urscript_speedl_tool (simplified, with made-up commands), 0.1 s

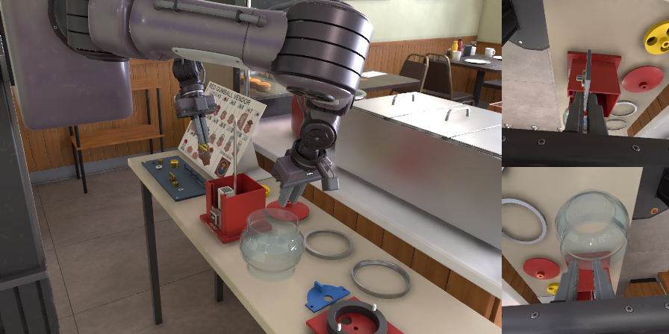R 87 427 832, -21 91 36, -86 0 -50, 18. L -129 406 1152, 24 89 -40, 86 0 51, 4. Base. Camera 618, 1 39 92, 100 -1 0

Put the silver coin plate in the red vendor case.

right: speedl(in_tool([0.000, 0.000, 0.000, 0.00, 0.00, 0.00]), a=5)
right: rq_move(214)
left: speedl(in_tool([-0.226, -0.046, 0.063, 0.00, 0.00, 0.00]), a=5)
left: rq_move(255)
set_base([0.000, 0.000, 0.00])
